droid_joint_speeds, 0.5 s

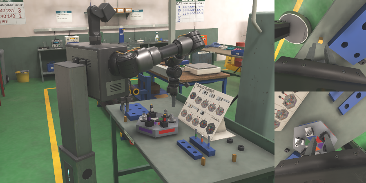R joints 106 20 -124 108 -58 6 46, 493 -172 207, 0 0 -100, -77 -64 0, 28. L joints 84 29 -118 118 -65 -19 -88, 395 208 86, 0 0 -100, 100 9 0, 28. Torso joints 900. Base. Camera -721 -1260 751, 62 74 -27, 76 -65 -2

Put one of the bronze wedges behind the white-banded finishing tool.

[0.06, 0.63, -0.02, 0.12, -0.18, -0.05, -1.66, 0.75, -0.03, -0.01, -0.01, -0.03, 0.02, -0.02, -0.02, 0.75, 0.000, 0.000, 0.000, 0.000]
